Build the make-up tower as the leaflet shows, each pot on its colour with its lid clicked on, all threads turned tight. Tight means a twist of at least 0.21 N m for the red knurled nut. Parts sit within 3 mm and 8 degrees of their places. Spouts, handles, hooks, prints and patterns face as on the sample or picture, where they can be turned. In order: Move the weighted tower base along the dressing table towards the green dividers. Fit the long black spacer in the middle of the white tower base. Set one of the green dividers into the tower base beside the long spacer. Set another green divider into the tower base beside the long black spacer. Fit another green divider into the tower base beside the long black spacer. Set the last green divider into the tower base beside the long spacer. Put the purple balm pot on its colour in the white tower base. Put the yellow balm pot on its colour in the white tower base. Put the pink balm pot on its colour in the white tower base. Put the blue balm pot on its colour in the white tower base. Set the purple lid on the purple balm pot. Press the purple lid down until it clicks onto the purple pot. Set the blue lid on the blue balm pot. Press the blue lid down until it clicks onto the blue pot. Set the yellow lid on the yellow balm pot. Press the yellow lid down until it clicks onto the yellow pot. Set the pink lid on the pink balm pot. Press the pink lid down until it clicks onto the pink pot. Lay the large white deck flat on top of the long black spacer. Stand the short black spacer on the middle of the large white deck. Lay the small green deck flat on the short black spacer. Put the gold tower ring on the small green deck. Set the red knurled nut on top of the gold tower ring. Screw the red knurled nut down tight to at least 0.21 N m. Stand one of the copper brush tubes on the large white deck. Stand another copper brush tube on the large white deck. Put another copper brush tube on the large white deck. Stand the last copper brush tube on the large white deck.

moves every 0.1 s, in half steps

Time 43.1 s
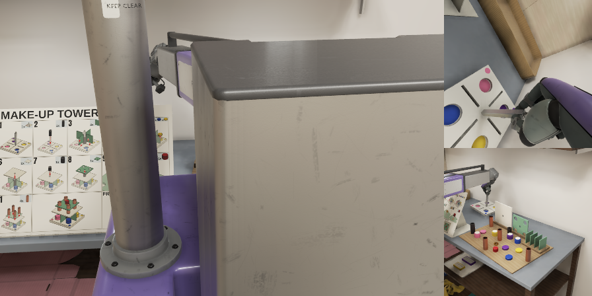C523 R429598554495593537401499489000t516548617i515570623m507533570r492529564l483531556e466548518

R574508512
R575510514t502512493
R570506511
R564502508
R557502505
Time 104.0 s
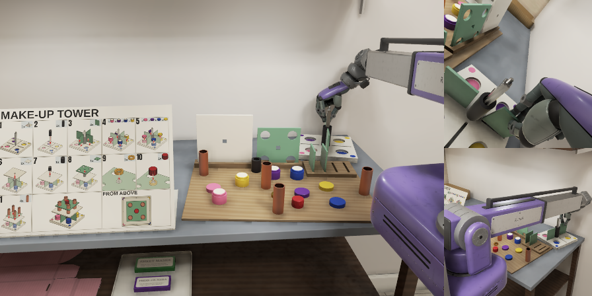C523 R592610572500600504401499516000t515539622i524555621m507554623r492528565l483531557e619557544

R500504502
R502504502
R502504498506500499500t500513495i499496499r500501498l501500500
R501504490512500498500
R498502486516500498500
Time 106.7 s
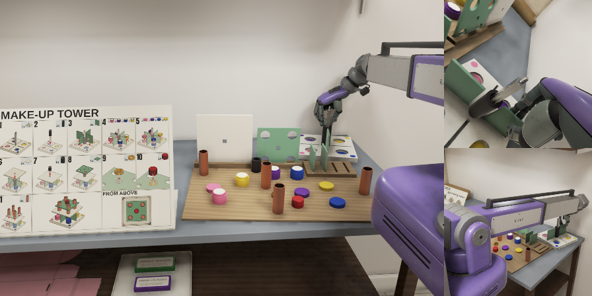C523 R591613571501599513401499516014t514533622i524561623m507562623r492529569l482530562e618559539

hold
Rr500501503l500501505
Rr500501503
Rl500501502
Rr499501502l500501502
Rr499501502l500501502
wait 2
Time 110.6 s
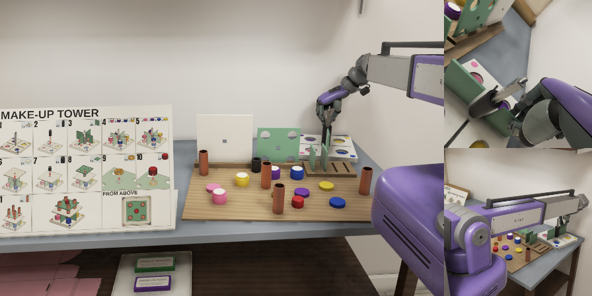C523 R592613571501599513401499516001t515539622i524555621m506554624r492528565l483531557e619559539

Rt500499500i500501500m500501500r500500501
hold
Rt500499500i500502500m500501500
Rm500501500
Rt500497499i500503500m500503499
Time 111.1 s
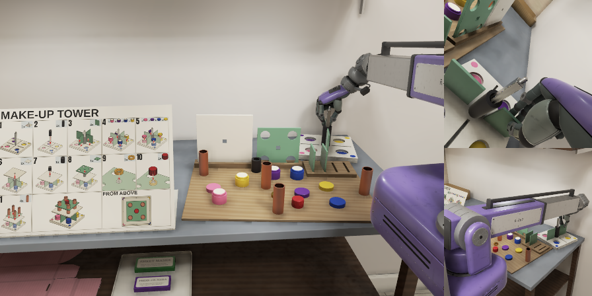C523 R592613571501599513401499516005t515536623i524557621m506556624r492528566l484531557e619559539

Rm500503499
Rt500496499i500502500m500503499r500500502l500500502
Rt500498500i500504501m500505500r499501506l499500502
Ri500505502l499500508
Rm500503500r499502508
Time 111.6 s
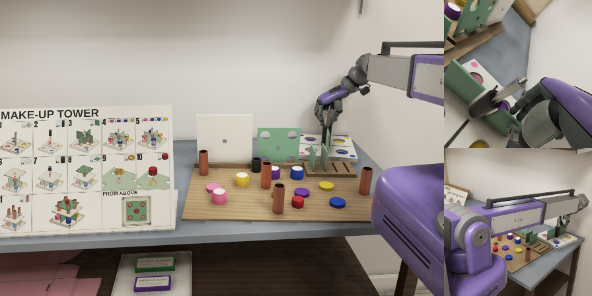C523 R592613571501599513401499516014t515533622i524562622m506561623r491529571l483531560e619559539

Rr500502506l499501507
Ri500499500r500501503
Rr500501502l500501506
Ri500498500
Rl500501502
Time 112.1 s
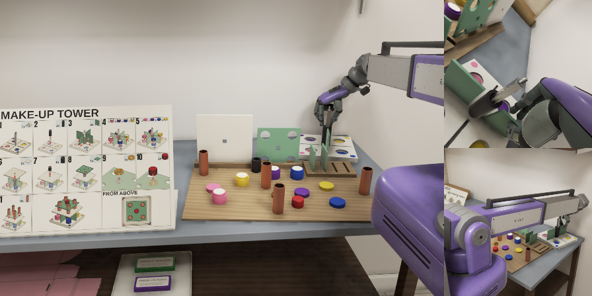C523 R592613571501599513401499516015t515533622i524562623m506562623r491531578l482532570e619559539

Rl500501502
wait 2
Rl500500501
Rt500503500i500496499m500496500
Rt500505500i500495499m500494500
hold
Rt500504500i500499500m500494500
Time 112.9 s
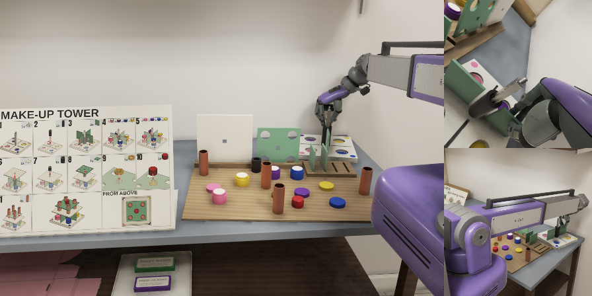C523 R592613571501599513401499516006t515537622i524558622m506557623r491531578l482532570e619559539

Rt500504500i500498499m500494499
Rt500504500i500495499m500495500
Rt500499500i500496499m500500499
Ri500505501
Rt501507497i499507501m499496498l501500500
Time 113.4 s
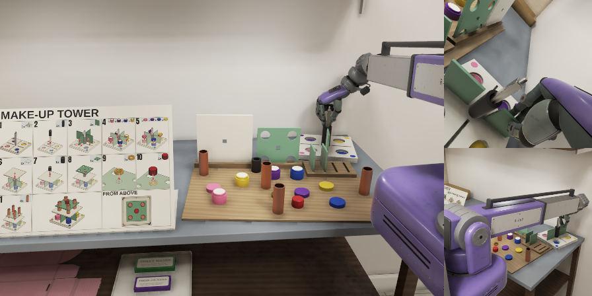C523 R592612571501599513401499516004t515536623i524555621m507555623r491531578l482532570e619559539

Rt501513495i499503500m499493497r500499496l501499497
Rt502516494i499498499m499491496l502499496
Rt501514495i499496499m499490496r500499496
Rr500499496l502500496
Rt501511496m499489495r500499496l501499496
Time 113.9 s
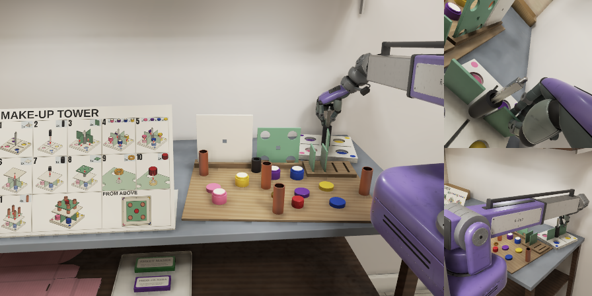C523 R592613571501599513401499516001t515540622i523557622m506555624r491530575l483531566e619559539

Rr500499496
Rt501512495r500499496l501499496
Rr500499496l501500496
hold
Rr500499496l500500498
Rr500500496l500500498
hold
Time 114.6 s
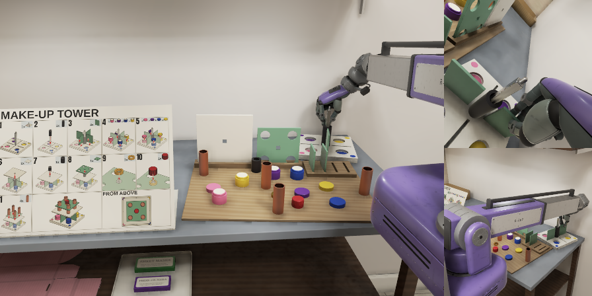C523 R592612571501599513401499516001t515540622i523557622m506555624r492528567l483530558e619559539

Rr500500496l500501499
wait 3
R504496497t501509497m500491496
Rt500504499m500497499r500500499
Rt500499500i500501500m500501500r500500501
Rr500500501
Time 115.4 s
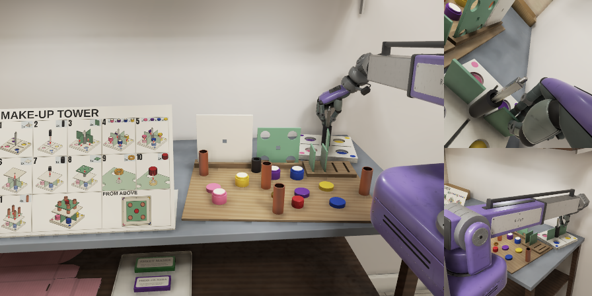C523 R592612571501599513401499516003t515539622i523557622m506555624r492528565l483531556e619559538

Ri500502500r499500500
Rt500499499m500501499r500500499
Rt500498499i500503500m499503499
Rt500496499m499504499
Rt500496500i500502500r500500502l500500502
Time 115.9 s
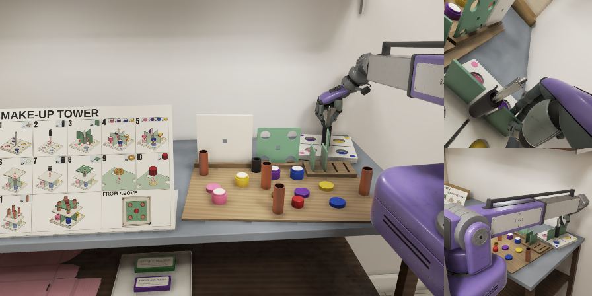C523 R592612571501599513401499516008t515536621i523560622m506559623r492528566l483531557e619559538

Ri501503501m500504500r500500503l500500507
Rm501503500r500502506l500500506
Rm501502500r500502506l500501509
Rr500501505l499501505
Ri500499500r500500504l499502504
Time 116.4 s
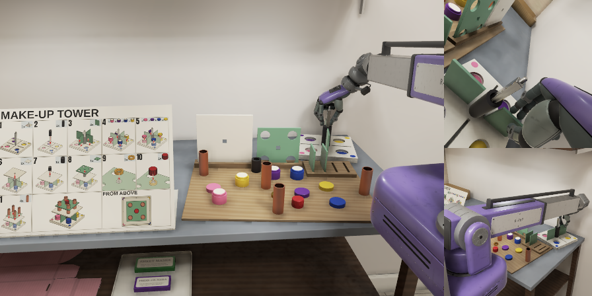C523 R592612571501599513401499516015t515533621i524563623m506563623r492530574l482532565e619559538

Rr499501503l500501502
Rr499501503l500500504
R500496500
R500486500l500500503
R500472498
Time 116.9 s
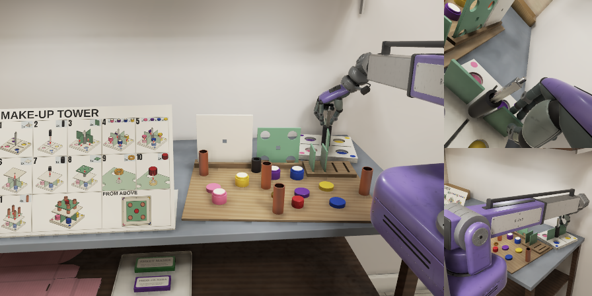C523 R592612571501599513401499516014t515533621i524562623m506563623r491531578l482532570e619558539

R496464499
R488464500
R460466505
R432464505
R418466489502498500500
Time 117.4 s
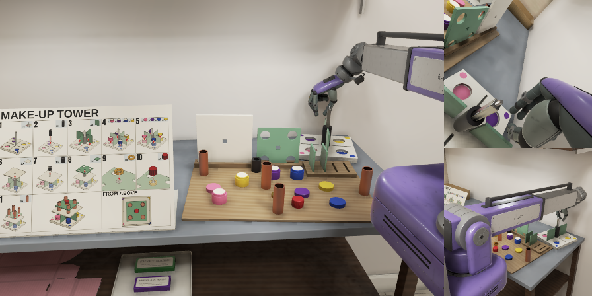C523 R586604572501599513401499516014t515533621i524562623m506563623r491531578l482532570e612551539

R425468463504496499500
R454478425506494499500
R486488393506494499500
R505496370508492501500
R508498364508492501500
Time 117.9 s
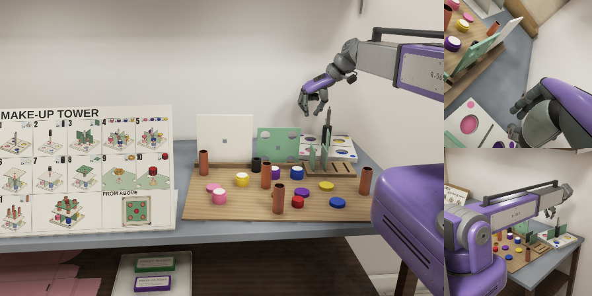C523 R574599556502599517401500512014t515533621i524562623m506563623r491531578l482532570e604547519

R510502363506492499500
R510508363506492497500
R509520372506492497500
R509532386504494499500
R508536420502496500500
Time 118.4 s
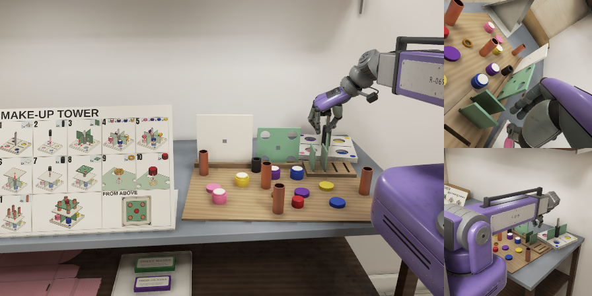C523 R576602520501597524400500505014t515533621i524562623m506563623r491531578l482532570e606550485

R505534459
R502522486
hold
hold
hold
hold
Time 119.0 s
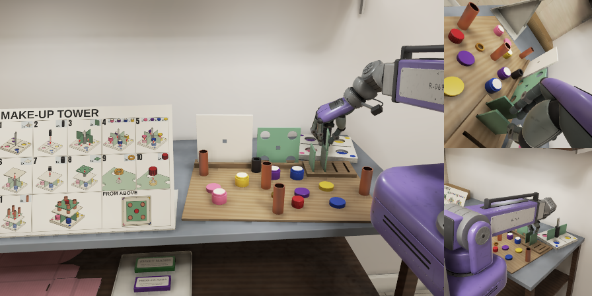C523 R577607515501597524400500504014t515533621i524562623m506563623r491531578l482532570e606554480

R502514500
R502528500
R502532500
R500526498t500501500i500501500m500498500
R500514498t500504501i500498500m500495500
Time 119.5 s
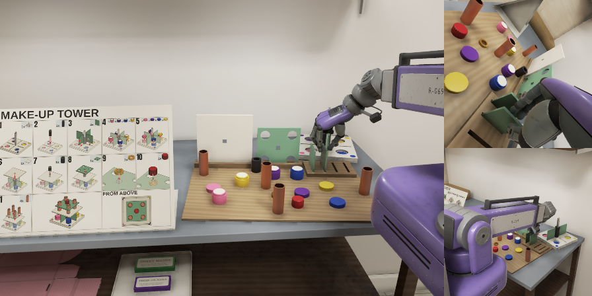C523 R577613515501597524400500504014t515533621i524562623m506563623r491531578l482532570e606558481

R500506500
R502500500t500504500m500495500
Rt500505500i500497500m500495500
Rt500505500i500496499m500495500
Rt500502500i500495499m500497500
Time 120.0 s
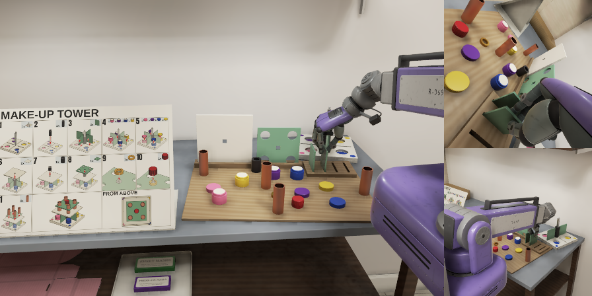C523 R577614515501597524400500504005t515538622i524560622m506556623r491531578l482532570e606559481

Rt500499499i500496499m500500499
Ri500497499
Ri500496499
Rt501506498i499500500m500496499
Rt501512496i499498499m499494498r500499497l501500498
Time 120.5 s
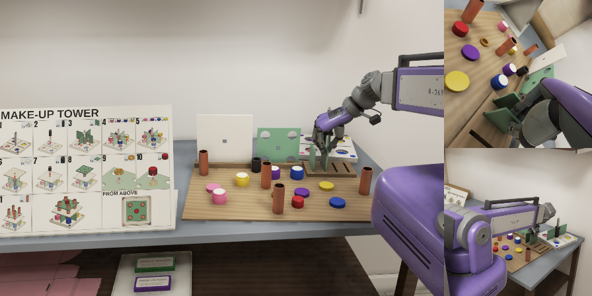C523 R577614515501597524400500504003t515537622i524555621m506555623r491531578l482532570e606559481

Rt502517494i499496499m499492497r501499496l502499496
Rt502515495i499494498
R502492498r500499496l502499496
R502478498t502513495m500492496r500499496l501499496
R502464500r500499496
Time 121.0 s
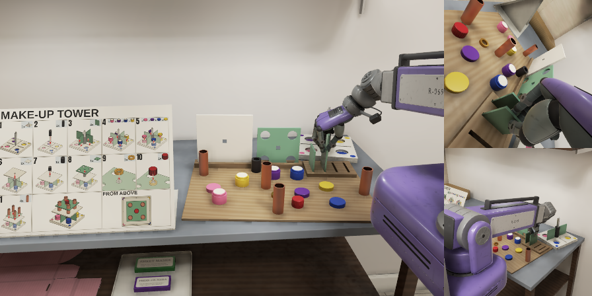C523 R577613515501597524400500504000t515540622i524555621m506555623r492530573l483531564e606558480

R500452500r500499496l501499496
R499440506498506500500t501513495r500499496l501500496
R496424517498518500500
R492420533496536503500r500499496
R488432548494554503500r500499496l500500498
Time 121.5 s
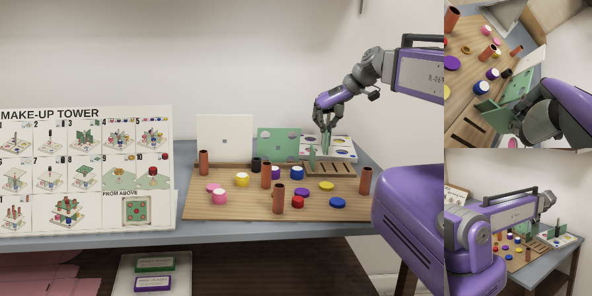C523 R576597518504597522401500516000t515540622i524555621m507555623r492528569l484530559e604545481

R484450563492564501500
R482468565494568499500
R483480567496570499500
R482488565499570496500m498492496r500501498l500501500
R482494565501570496500
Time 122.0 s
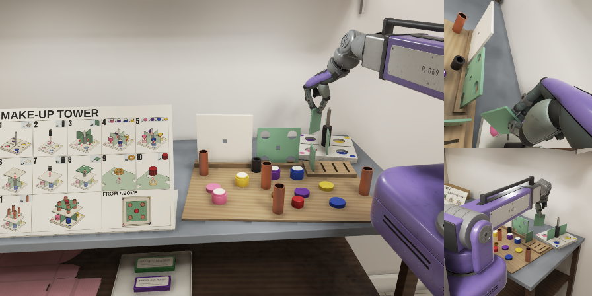C523 R572589532513598512423503564000t515540622i524555621m507555623r492527566l484530557e592537488

R483500567503570494500
R486506566503570492500r500501498
R488512566505570489500
R494524565506570487500
R501540566506568485500
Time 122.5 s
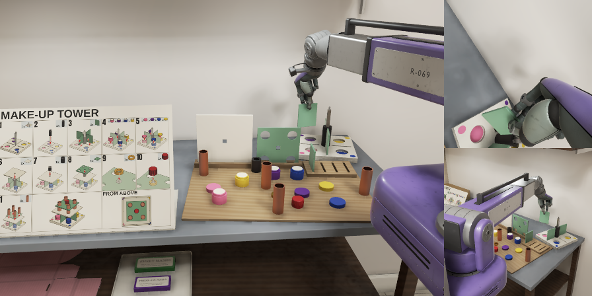C523 R569590549524597501474505596000t515540622i524555621m505554623r492529565l483531556e573539500

R514558559506560487500
R526576545507546489500
R532574528505530491500
R528558512
R519534504502504498500
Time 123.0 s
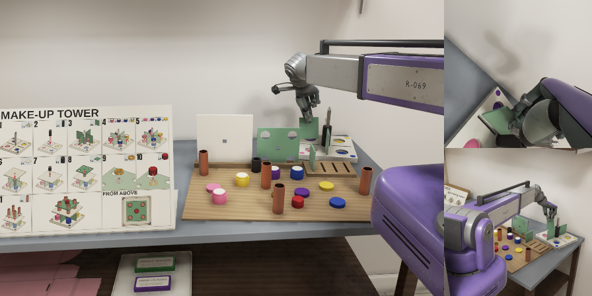C523 R574607561532595494516501599000t515540622i524555621m505554623r492529565l483531556e566555512

hold
hold
R502498498t500512495m500491496r499500498
hold
hold
R502498498498498502500
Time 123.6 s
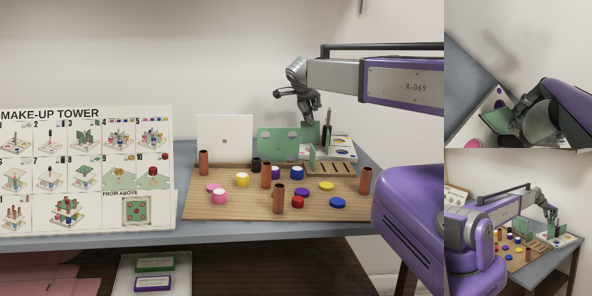C523 R575609561532595494516501599000t514539622i524555621m506554623r492529564l483531556e566557512

R502500498496496503500
R502504498496498503500
R504504499
R504504499
R504504501
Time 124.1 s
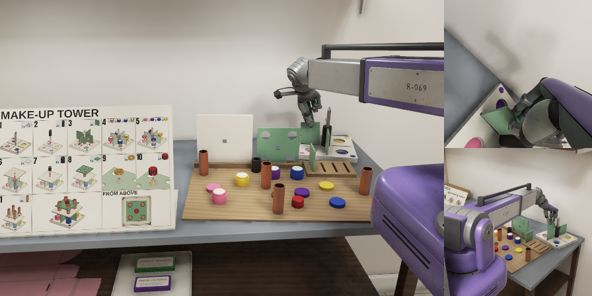C523 R575610561531595493515503599000t514539622i524555621m506554623r492529564l483531556e567557513

R500504500
R498504498500500502500
R502502498501500506500
R510502497502500512500
R514502496504500516500
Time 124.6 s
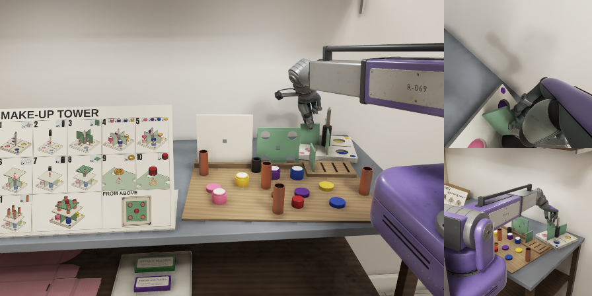C523 R575612561528596493515503599000t514539622i524555621m506554623r492529564l483531556e569558513

R512504496504500514500
R510506497
R504508497
R502506498
hold
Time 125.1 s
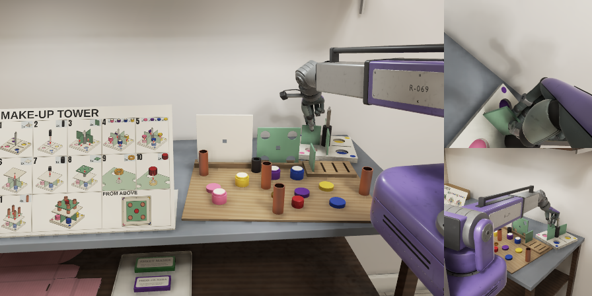C523 R576613561521598495514502599000t514539622i524555621m506554623r492529564l483531556e572559512

R502498498
hold
hold
hold
R502498500
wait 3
R502496498t500506498i499497499m500496498r500500499
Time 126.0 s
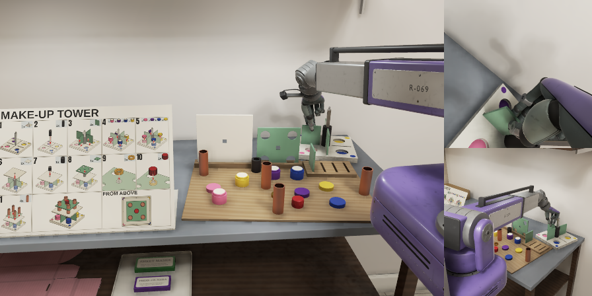C523 R576613561521598495514502599000t514539622i524555621m506554623r492529564l483531556e572559512

Rt499500500i500499500m500499500r500500501l501500500
Rt500499500i500501500m500501500r499500500l500500499
R502498500r500500499l499500500
Rt500500499i500501500m500501499r500500499l500500501
Rt500499499i500501500m500501499l500500501
